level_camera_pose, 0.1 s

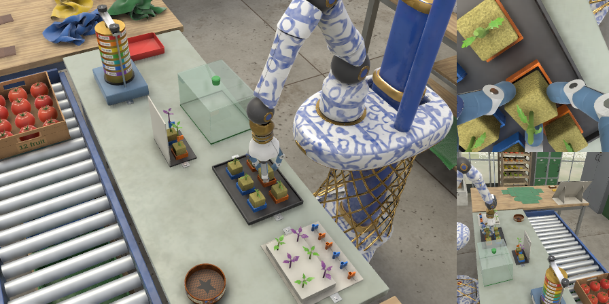R 116 1050 995, 12 99 7, 81 -6 -59, 35, tips 0 -26 146, 20 11 146, -22 14 146. Base. Camera 1105, 0 70 72, 100 0 0
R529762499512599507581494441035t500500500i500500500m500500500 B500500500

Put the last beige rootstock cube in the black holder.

R530764499504600503581498441020t500502499i496498499m502497499
